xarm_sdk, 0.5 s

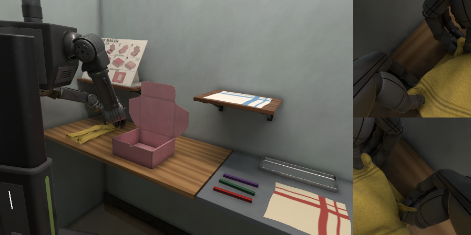R 546 -131 15, 1 10 -99, 99 -14 0, 9, tips 12 27 105, 18 47 106, 3 49 105, -11 47 102, -23 45 92. L 584 -42 15, -5 -9 -99, -81 59 -2, 8, tips 13 -26 105, 18 -46 106, 3 -48 106, -11 -45 103, -24 -48 92. Base. Camera -792 -672 528, 95 11 -29, 14 -99 7
right.set_servo_cartesian([545.9, -131.2, 15.2, -179.8, -6.0, 82.1])
right.set_gripper_position(90)
right.move_thumb(12.4, 27.2, 105.2)
right.move_index(17.9, 47.1, 105.7)
right.move_middle(3.0, 49.5, 105.3)
right.move_ring(-10.7, 46.9, 102.5)
right.move_little(-23.2, 45.1, 91.6)
left.set_servo_cartesian([584.3, -42.1, 15.2, -179.0, -5.9, -126.0])
left.set_gripper_position(88)
left.move_thumb(13.1, -25.8, 105.0)
left.move_index(17.6, -45.9, 106.0)
left.move_middle(3.1, -47.6, 106.2)
left.move_ring(-10.7, -45.5, 102.8)
left.move_little(-23.6, -47.7, 91.7)
base.move(0.0, 0.0, 0.0)

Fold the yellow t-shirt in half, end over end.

right.set_servo_cartesian([542.9, -131.1, 10.9, -179.8, -6.0, 82.1])
right.set_gripper_position(0)
right.move_thumb(12.4, 30.3, 104.5)
right.move_index(18.0, 38.2, 103.9)
right.move_middle(2.9, 39.1, 105.0)
right.move_ring(-10.8, 39.3, 102.6)
right.move_little(-23.2, 40.0, 91.6)
left.set_servo_cartesian([581.2, -39.8, 11.8, -179.0, -6.0, -126.0])
left.set_gripper_position(0)
left.move_thumb(13.8, -46.3, 99.0)
left.move_index(16.9, -32.5, 102.1)
left.move_middle(3.8, -37.4, 103.4)
left.move_ring(-10.8, -37.6, 102.5)
left.move_little(-22.8, -39.6, 91.7)
base.move(0.1, 0.1, 0.0)
